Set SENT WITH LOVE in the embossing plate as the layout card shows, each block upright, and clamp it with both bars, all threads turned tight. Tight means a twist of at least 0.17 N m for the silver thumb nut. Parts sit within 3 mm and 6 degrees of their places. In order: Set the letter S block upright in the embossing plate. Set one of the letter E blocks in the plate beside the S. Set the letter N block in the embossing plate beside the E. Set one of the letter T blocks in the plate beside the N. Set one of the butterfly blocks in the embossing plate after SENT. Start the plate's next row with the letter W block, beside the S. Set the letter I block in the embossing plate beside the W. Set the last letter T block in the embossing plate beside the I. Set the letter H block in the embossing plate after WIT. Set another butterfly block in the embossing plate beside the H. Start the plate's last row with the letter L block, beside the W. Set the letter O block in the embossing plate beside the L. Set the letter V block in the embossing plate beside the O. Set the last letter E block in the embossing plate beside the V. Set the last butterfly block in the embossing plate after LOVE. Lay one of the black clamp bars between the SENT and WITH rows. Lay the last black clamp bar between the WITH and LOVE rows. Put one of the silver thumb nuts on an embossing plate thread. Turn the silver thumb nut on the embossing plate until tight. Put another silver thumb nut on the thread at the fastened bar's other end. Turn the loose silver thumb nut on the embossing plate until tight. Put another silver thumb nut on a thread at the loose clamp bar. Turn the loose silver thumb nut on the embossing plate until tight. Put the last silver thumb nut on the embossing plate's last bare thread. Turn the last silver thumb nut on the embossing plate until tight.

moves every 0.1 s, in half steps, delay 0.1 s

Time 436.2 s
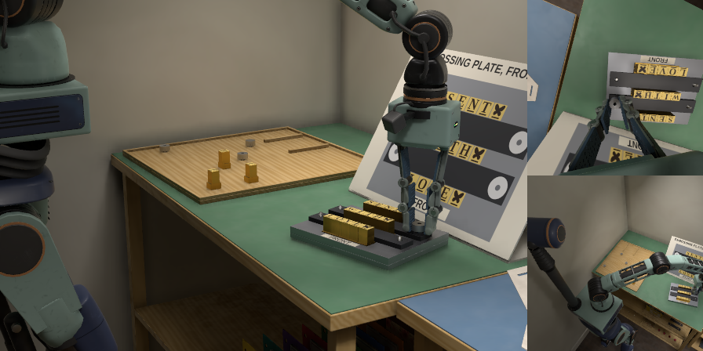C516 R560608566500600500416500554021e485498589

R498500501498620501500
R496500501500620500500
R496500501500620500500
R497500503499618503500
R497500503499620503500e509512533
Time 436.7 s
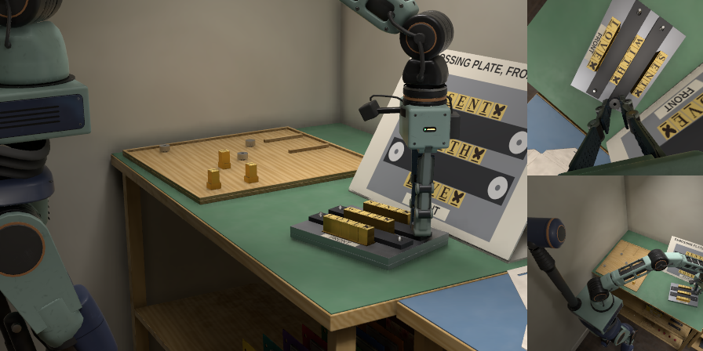C516 R560609566501600500512500599020e487499595

R497500503501620502500
R498500505500620500500
R498500505498620501500
R498500505501620502500
R498500507501618502500
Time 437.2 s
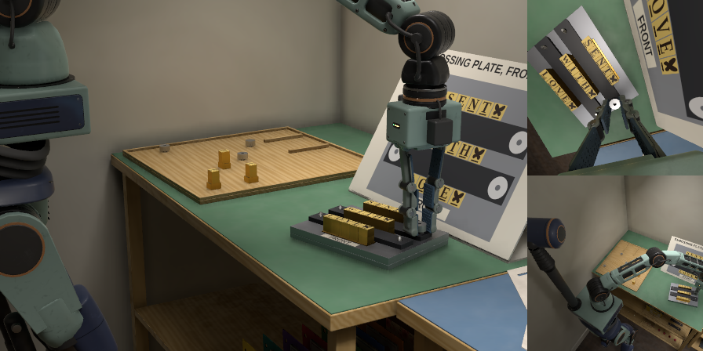C516 R560609566500600500595500532020e488501602

R500498506500616500500
R500498506500618500500
R500498506500618500500
R502498506500618500500
R502498506500620500500
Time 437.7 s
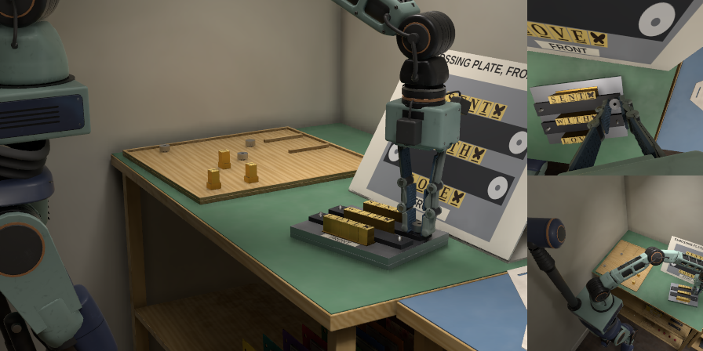C516 R559609566500600500571500429020e490504607

R504498505500618500500
R504498505500618500500
R504498505500610500500e506520519
R505498502500568500500
R505498502500524500500
